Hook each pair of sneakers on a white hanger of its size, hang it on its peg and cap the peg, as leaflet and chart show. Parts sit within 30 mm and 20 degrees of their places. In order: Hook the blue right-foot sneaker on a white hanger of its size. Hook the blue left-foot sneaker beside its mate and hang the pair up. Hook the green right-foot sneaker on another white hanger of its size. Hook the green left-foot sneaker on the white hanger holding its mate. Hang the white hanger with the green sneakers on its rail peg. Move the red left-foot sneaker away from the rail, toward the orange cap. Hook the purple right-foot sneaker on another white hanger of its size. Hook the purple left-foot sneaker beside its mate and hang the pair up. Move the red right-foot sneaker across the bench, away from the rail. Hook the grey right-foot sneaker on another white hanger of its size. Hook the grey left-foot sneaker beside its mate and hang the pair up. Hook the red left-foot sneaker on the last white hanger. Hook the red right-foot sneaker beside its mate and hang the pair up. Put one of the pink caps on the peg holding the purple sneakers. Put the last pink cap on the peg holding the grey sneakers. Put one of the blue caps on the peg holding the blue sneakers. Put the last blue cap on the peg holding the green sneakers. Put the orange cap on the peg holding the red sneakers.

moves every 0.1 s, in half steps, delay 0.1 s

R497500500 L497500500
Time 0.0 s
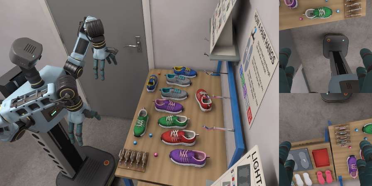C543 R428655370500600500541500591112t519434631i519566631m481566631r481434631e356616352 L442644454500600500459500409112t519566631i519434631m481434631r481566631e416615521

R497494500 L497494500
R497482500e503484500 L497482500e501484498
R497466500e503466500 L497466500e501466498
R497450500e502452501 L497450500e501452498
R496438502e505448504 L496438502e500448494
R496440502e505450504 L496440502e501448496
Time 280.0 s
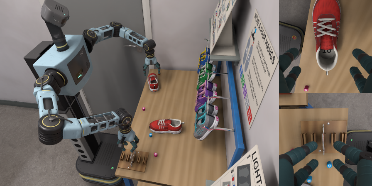C543 R460727392498600491403500525026t518479631i519521631m481521631r481479631e399644364 L499728551501600495600499503090t518553631i519447631m481447631r481553631e441658598

hold
hold
hold
hold
hold
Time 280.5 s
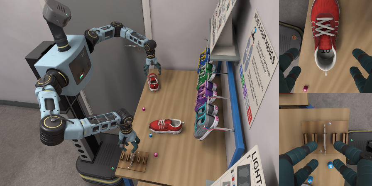C543 R461728392498600492403500525026t518479631i519521631m481521631r481479631e399644364 L501728550500600495600500503090t518553631i519447631m481447631r481553631e440658599

hold
R498504499t500504500i500495500m500495500r500505500 L500506497
R497508497 L498512496498500499500
R497518497t500504500 L498528490496500499500
R500528497t500506498i500490497m500489496r500511496 L499542483490498499500
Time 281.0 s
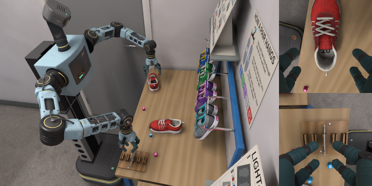C543 R461729392497600492403500525020t518482631i519518631m481518631r481482631e399644364 L501730550500600494600500503090t518553631i519447631m481447631r481553631e441658598

R501538498t501500500i500499500m500498499r500502499 L501554474486498498500
R503544497t500500501m500501500r500499500 L500562469483498499500
R500546497 L501564472486498498500
R500544497 L498564477487498500500
R498538499 L499554486
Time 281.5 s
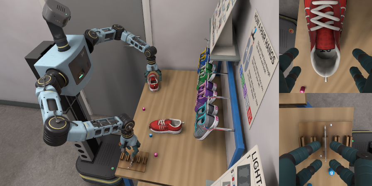C543 R462737391497600492403499525015t519484631i519515631m481515630r481485630e402648365 L501742544500599485600500504090t518553631i519447631m481447631r481553631e442663596

R498532499 L498544490496498499500t500494500i500505500m500506500r500495500
R497522500 L498530496
R497514500 L497520497t500494500m500506500
R497506500 Li500505500m500504500r500495500
R497502500500498500500 Lt500495500i500506500m500506500r500494500
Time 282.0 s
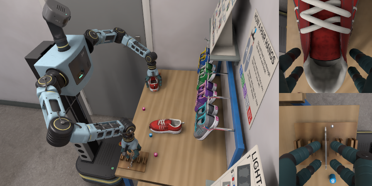C543 R462744391497600492403500525015t518484631i519516631m481515631r481484631e404650366 L501751542501598481600500505080t518547631i519451631m481452631r481549631e443668593

Lt500489500i500515500m500516500r500485500
Lt500500501i500501500m500501500r500499500
Lt500504500m500496500
Li500494500
Lm500496500
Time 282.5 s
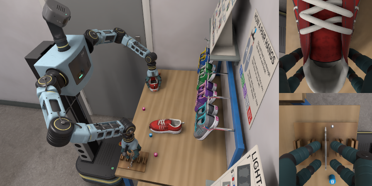C543 R462744391497600492403499524015t518484631i519516631m481515631r481484631e404651366 L501752542501598481600500505070t518543631i519458631m481458631r481543631e443668593

Lt500488500i500511500m500512500r500489500
R496498499 Li500511500m500512500
Rt500506500i500495500m500496500r500504500 Lt500488500i500511500m500512500r500489500
R496498499 Lt500501500i500499500m500512500r500488500
Rt500506499i500495500m500496500r500504500 Lt500494499i500509499m500509499r500492499
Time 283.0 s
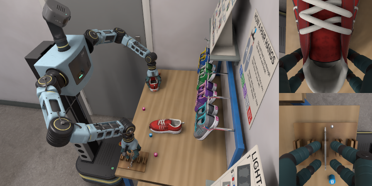C543 R461744391497600492403499524013t518486631i519515631m481515631r481485631e403651366 L501752542501598481600500505060t518537631i519461632m481464631r481536631e443668593

Rt500506499i500495500m500496500r500504500 Lt500482497i500527495m500525494r500475494
Rt500505500i500495500m500496500r500504500 Lt500471492i500542486m500540485r500461485
Rt500504500i500495500m500496500r500504500 Lt500470491i500544483m500543482r500458482
Rt500499500i500500499m500496500r500504500 Li500542484r500460483
Ri500501499m500501500r500504500 Lt500476492m500538483r500463484
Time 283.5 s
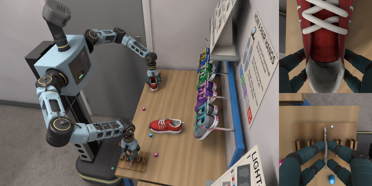C543 R461744391497600492403499524000t518493631i519509632m481509631r481491631e403650366 L501752542501598481600500505047t518531630i519468631m481471631r481529630e443668593

Rt500506498i500491497m500494498r500506498 Lt500479494i500535486
Rt500517492i500476488m500478488r500521488 Lm500532485
Rt500524485i500464476m500465476r500532476
Rt500526482i500461470m500463471r500536471
Rt500525483m500464472r500535472
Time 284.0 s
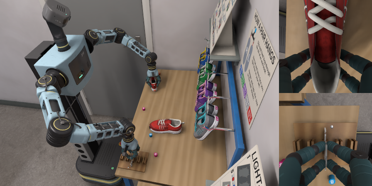C543 R461744391497600492403499525000t518495630i519508631m481507631r481494630e403651366 L501752542501598481600500505035t518526629i519474630m481476629r481524629e443668593

Rr500534473
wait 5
L498498499
hold
hold
R497490500 L500494500
R497476500 L500488500
R498452499 L500480500
R500428500e488472492 L497470497500500500500
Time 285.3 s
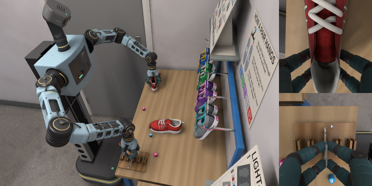C543 R461743391497600491403499525000t518495630i519507631m481507631r481495630e403650365 L502751542501598481600500505035t518525629i519474630m481476629r481524629e443668593

R497406500500504500500e481462489 L492456491496498505500
R496394502500508500500 L486440480494496510500
R496402505502520501500 L470422458488492521500
R496418507503530500500 L458410438484490528500
R498436512504538498500t500524484i500461469r500533474 L450406420482488534500
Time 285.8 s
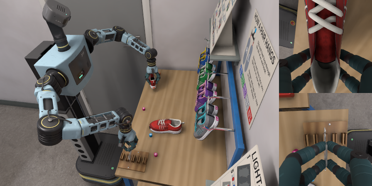C543 R461723391498600492404500530000t518495630i519507631m481507631r481495630e397643363 L499741538496597477600506507035t518525629i519474630m481476629r481524629e443665595

R500446513504540498500 L444410411480488536500
R500454516503542500500 L440414407480490538500t501482494i499531486r499469486
R500458516503544500500 L440416404480490538500e527500478
R500462516501546498500 L438420403480490538500e529506472
R500464516503546497500 L437424402483490538500e529510469
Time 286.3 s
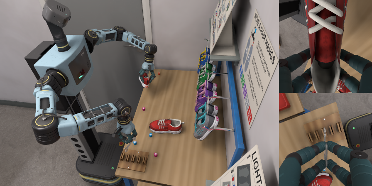C543 R461711394497600495418500558000t518495630i519507631m481507630r481495630e396640363 L487721519474589462593533513035t518526629i519474630m481477629r481524629e446664592

R500464516504546498500 L435426400483490541500
R497466516504548498500 L435426397483492541500
R497466516503548500500 L435428397483492541500
R497468516503550500500 L433430396486492541500
R498468514504550501500e503484503 L433432396486494541500
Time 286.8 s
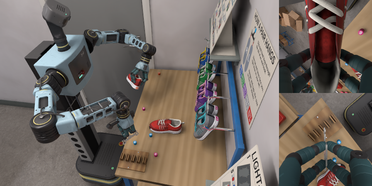C543 R462703398497600498445500583000t518495630i519507631m481507630r481495630e396638363 L472704496453572450578561514035t518526629i519474630m481477629r481524629e452667585

R498466514504550501500 L435434395486494541500
R496464515504550501500 L435436395488494542500e530524437
R494464516503552503500 L434438392488496542500e527524431
R493462515503554503500 L433440391489496543500e525526424
R494462513503554503500 L433440391489498543500e519530419
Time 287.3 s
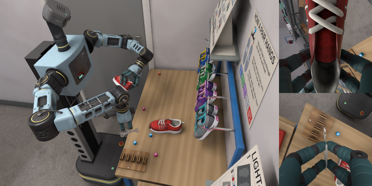C543 R461695401497600502482497598000t518495630i519507631m481507631r481495630e396635363 L458689472436550442555583511035t518526629i519475630m481477629r481524629e459673572

R491458513503556503500 L434444389489498543500e514534412
R490454515503556503500 L434446389489498543500e508534407
R486450517503558503500i500461468r500533476 L435452387489500543500e502534402
R484444518503558503500 L437458389491500542500e495532398
R480440520503556505500 L445470395492502540500e486532402
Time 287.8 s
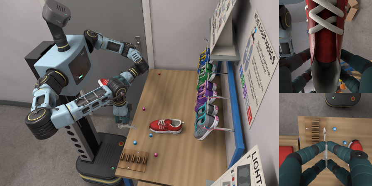C543 R460686404497600506525495597000t518495630i519507631m481507630r481495630e395632363 L443677447424523439525597505035t518526629i519475630m481477629r481524629e462679552

R481438523503550505500 L456482407494500535500e481528411
R481442523502542504500 L468496426496500526500e480522428
R482448524502532504500 L480506446497500516500e483514446
R485460521502520504500 L489512467e489508464
R490474515500512503500 L496510480499498504500
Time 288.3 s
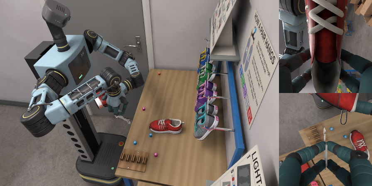C543 R456673408497600509559495581000t518495630i519507631m481507630r481495630e393628364 L434673427420502440502600500035t518526629i519475630m481477629r481524629e458685534

R494486508 L496506492
L498502499
hold
hold
hold
hold
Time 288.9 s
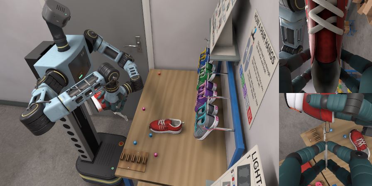C543 R455669410496600509563496577000t518495630i519507631m481507630r481495630e393626364 L434674425421500439500600500035t518526629i519475630m481477629r481524629e457686531

R498498506 L499498504
R499498507 L498498506
Ri500461467
hold
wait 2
B503500500
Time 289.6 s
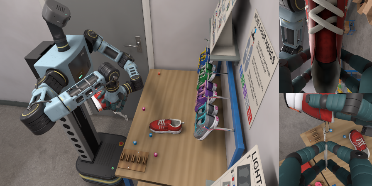C543 R455669410496600509563496577000t518495630i519507631m481507630r481495630e394626364 L434674425421500439500600500035t518526629i519475630m481477629r481524629e457686532

B511500500
Li499531486m499531485r499468486 B523501500
Li499531486m499531485r499468486 B534501500
Li499531486m499531485r499468486 B541501500
Li499531486m499531486r499468486 B546501500
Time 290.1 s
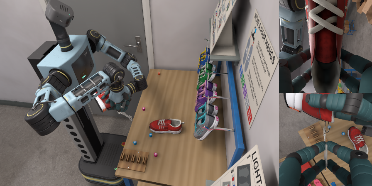C543 R463669408496600509563495577000t518495630i519507631m481507630r481495630e403626362 L442674423421500439500600500035t518526629i519475630m481477629r481524629e466686529

Li499531486m499531486r499468486 B547501500
Li499531486m499531486r499468486 B544501500
Li499531487m499531486r499468486 B537501500
Li499531487m499531486r499468486 B528501500
Li499531486m499531486r499468486 B517500500
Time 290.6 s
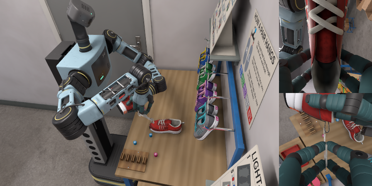C543 R488670402496599509563496577000t518495630i519507631m481507630r481495630e426626356 L467675417421500439500600500035t518526629i519475630m481477629r481524629e489686524

Rt500524485i500460466r500532477 Li499531486m499531486r499468486
Lt501482495i499531486m499531486r499468486
Li499531486m499531486r499468486
Li499531487m499530486r499468486
Li499530487m499530486r499468486
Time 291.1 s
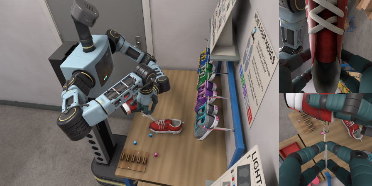C543 R490669402496600509563495577000t518495630i519507631m481507630r481495630e430626355 L469674416420500439500600500035t518526629i519475630m481477629r481525629e494686523

Li499530486m499530486r499468486
Li499530486m499530486r499468486
Li499530486m499530486r499468486
Li499530487m499530486r499468486
Li499530487m499530486r499468486
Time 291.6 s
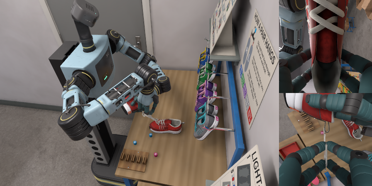C543 R491669402496599509563496577000t518495630i519507631m481507630r481495630e430626355 L470674416421500439500600500035t518526629i519475630m481477629r481525630e494686523

Li499530487m499530486r499468486
Li499530487m499530486r499468486
Li499530487m499530486r499468486
L497500500499498502500i499530487m499530486r499468486
L497502497497498503500i499530487m499530486r499468486
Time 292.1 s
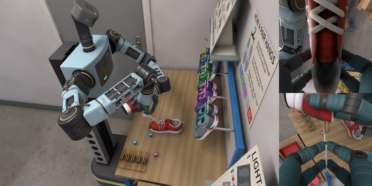C543 R491669402496599509563496577000t518495630i519507631m481507630r481495630e430626355 L470674416421500439500600500035t518526629i519475630m481477629r481525630e494686523

L498502496497498503500i499530487m499530486r499468486
L500502494497498503500i499530487m499530486r499468486
L500502497i499530487m499530486r499468486
L500502500i499530487m499530486r499468486
Li499530487m499530486r499468486
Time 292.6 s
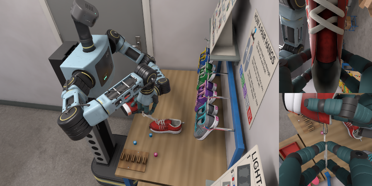C543 R491669402496600509563496577000t518495630i519507631m481507630r481495630e430626355 L470675415421497438498600498035t518526629i519475630m481477629r481525630e492687522

L497500503i499530487m499530486r499468486
Li499530487m499530486r499468486
Li499530487m499530486r499468486
Li499530487m499530486r499468486
Li499530487m499530486r499468486
L497500503i499530487m499530486r499468486
Ri500460465r500531478 Li499530487m499530486r499468486
L497502503i499530487m499530486r499468486
L499504502i499530487m499530486r499468486
L499506502i499530487m499530486r499468486
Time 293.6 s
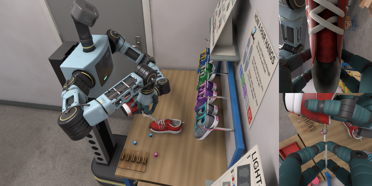C543 R491669402496600509563496577000t518495630i519507631m481507630r481495630e430626355 L470676415422497438498600498035t518526629i519475630m481477629r481525630e492687522

L499506502i499530487m499530486r499468486
L497506503i499530487m499530486r499468486
L499506504i499530487m499530486r499468486
Li499530487m499530486r499468486
Li499530487m499530486r499468486
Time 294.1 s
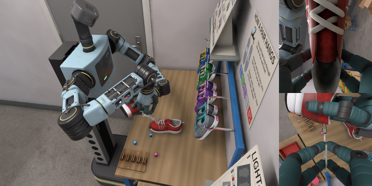C543 R491669402496599509563496577000t518495630i519507631m481507630r481495630e430626355 L470678415422497438498600498035t518526629i519475630m481477629r481525630e492688522

L499498502i499530487m499530486r499468486
Li499530487m499530486r499468486
Li499530487m499530486r499468486
L497500503i499530487m499530486r499468486
L497504503498498499500i499530487m499530486r499468486
L499510502i499530487m499530486r499468486
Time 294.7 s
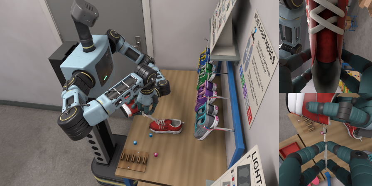C543 R491669402496599509563496577000t518495630i519507631m481507630r481495630e430626355 L470678415422497438498600498035t518526629i519475630m481477629r481525630e492688522

L499514502t501482494i499530487m499530486r499468486
L497516503i499530487m499530486r499468486
L497516503i499530487m499530486r499468486
L497516503498500499500i499530487m499530486r499468486
L497518503494500492500i499530487m499530486r499468486
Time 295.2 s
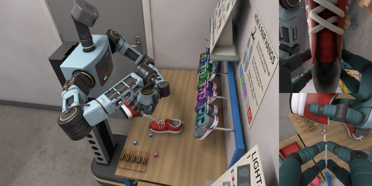C543 R491669402496600509563496577000t518495630i519507631m481507630r481495630e430626355 L470681414422497437499600497035t519526629i519475630m481477629r481525630e490689522

Ri500460464m500464472r500531479 L499522502484500481500i499530487m499530486r499468486
L502528501473500467500i499530487m499530486r499468486
L503532500464498456500i499530487m499530486r499468486e497502495
L505536497457498445500i499530487m499530486r499468486e497502495
L509538492452498439500i499530487m499530486r499468486e495502493
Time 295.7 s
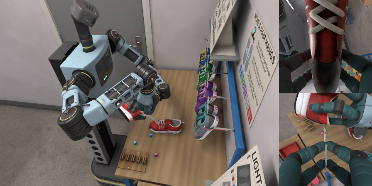C543 R491669402496600509563496577000t518495630i519507631m481506630r481494630e430626355 L471688414422503437520596479035t519526629i519475630m481477629r481525630e489691521

L513536488449498436500i499530487m499530486r499468486e495504490
L517532486449498436500i499530487m499530486r499468486e495502488
L521528484449498436500i499530487m499530486r499468486e495502488
L523524483451498440500t500482494i499530487m499530486r499468486e495502488
L523520483454498443500i499530487m499530486r499468486e495502488
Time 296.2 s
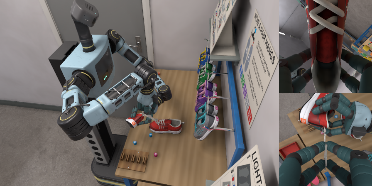C543 R491669402496600509563496577000t518495630i519507631m481506630r481494630e430626355 L475696410427514433560560447035t519526629i519475630m481477629r481525630e487691519

L523516483457498448500i499530487m499530486r499468486e496502489
L521510484462498452500i499530487m499530486r499468486e495500490
L519506484467498459500i499530487m499530486r499468486e496500492
L515504489475498468500i499530487m499530486r499468486
L509502492481498476500t501488497i499521493m499521492r499478492
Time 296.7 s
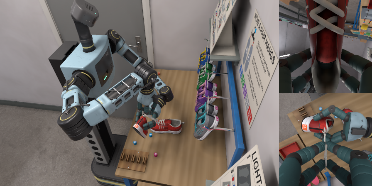C543 R491669402496600509563496577000t518495630i519507631m481506630r481494630e430626355 L480699406434518427575515436035t518526629i519475630m481477629r481525630e486692517

L505500497t500497500i500505499m500505499r500495499
Lt500502500i500499500m500499500r500501500
L500498503498500499500t500503500i500497500m500497500r500503500
Lt500506500i500495500m500493500r500506500
Lt500515501i500485501m500482501r500516501
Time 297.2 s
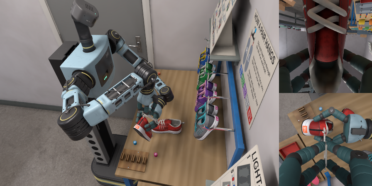C543 R491669402496600509563496577000t518495630i519507631m481506630r481494630e430626355 L482700405436518425576505436043t518530630i519471630m481473630r481528630e486692516

Lt500516501i500483501m500482501r500516501
Lt500509501i500489501m500489501r500510501
Lt500501500i500496500
hold
Li500501500
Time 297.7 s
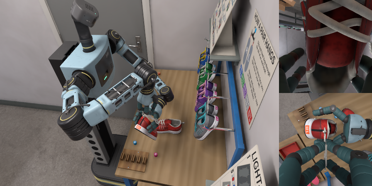C543 R491669402496600509563496577000t518495630i519507631m481506630r481494630e430626355 L482700405436518425576505436071t518544631i519456631m481457631r481543631e486692516

hold
hold
hold
L502498507
L507496514
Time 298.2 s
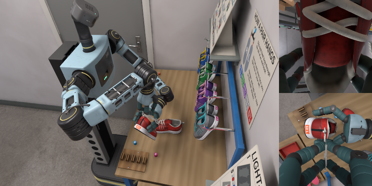C543 R491669402496600509563496577000t518495630i519507631m481506630r481494630e430626355 L482700405436518425576505436070t518543631i519457631m481456631r481543631e486692516

L518494526
L526490538
R498498506 L537488550
R495496512 L545486562502500501500
R490494533 L546490573515496504500
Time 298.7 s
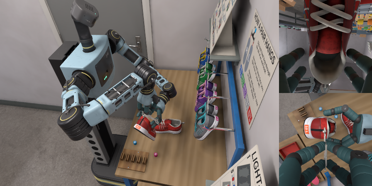C543 R491669402496600509563495577000t518495630i519507631m481506630r481494630e430626355 L488698412436519425577505436070t518543631i519457631m481457631r481543631e487692521

R486492556 L542496580532490509500t500506500i500494500m500495500r500506500e527478567
R484492565 L541506585548484515500t500511500i500489500m500490500r500510500e532468574
R484492562 L542514583557478517500
R487494552 L540520576561474518500
R490496546503500500500 L540522568564470517500
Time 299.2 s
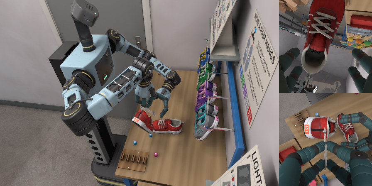C543 R488668413496600508563496577000t518495630i519507631m481506630r481494630e434624357 L498699429443536426582529450089t518553631i519448631m481448631r481552631e493688536

R490498539i500460463m500465473r500532478 L536524557562466516500
R490500536 L534524550561462515500r500501500
R491498535 L530526542558460512500
R491498535 L528526535556458511500
R491498532 L525526529556456508500
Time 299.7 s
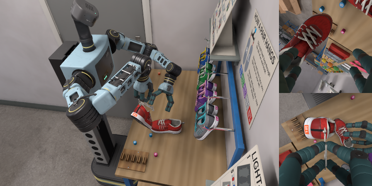C543 R487668422496599509563495577000t518495630i519507630m481506630r481494630e438622360 L507706441457563436585553495091t518554631i519446631m481447631r481553631e498679545

R493500530503500500500 L522526524554454507500
R493500530 L520528517553454506500e523462485
R493500530e514488512 L519528511550452503500e522466477
R491500532 L519530508550450500500
R490498533 L517530504549448497500
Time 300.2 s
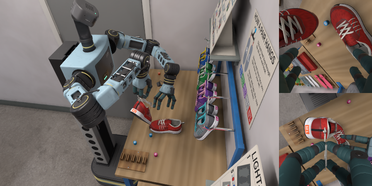C543 R486669429496599510563494577000t518495630i519507630m481506630r481494630e441620362 L512713445473584454574549546091t518554631i519446631m481447631r481553631e502672544

R489500538501500498500 L515532497549446495500
R490500539 L514534493546444492500
R491500542 L512536489542446488500
R489500543 L510534488537450487500
R488500545 L509530487531458485500
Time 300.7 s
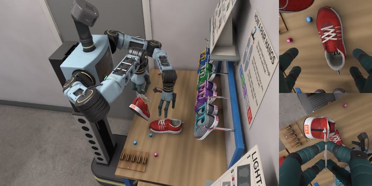C543 R484669437497599510563494577000t518495630i519507630m481506630r481494630e446618366 L517722445492598480547522585091t518554631i519446631m481447631r481553631e505668533

R487500544 L506528487527464486500
R486498541 L505524488520472488500
R487498537 L502520491513478490500
R489498528 L502514494509486492500
R493498520 L501508498505492494500
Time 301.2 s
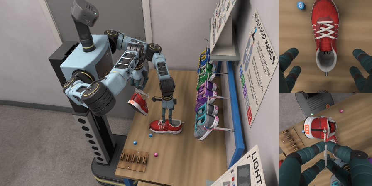C543 R482669446497599510563494577000t518495630i519507630m481506630r481494630e451616371 L519728442503600497526502597091t518554631i519446631m481447631r481553631e504667520

L500504500503496497500
hold
hold
hold
hold
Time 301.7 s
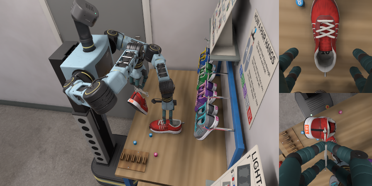C543 R481669447497599511563494577000t518495630i519507630m481506630r481494630e452615372 L519729442505600499523500597091t518554631i519446631m481447631r481553631e503667518

hold
L502506501
L504514501498500499500
L511528499498500496500
L520540498498498490500
L528552495496498486500
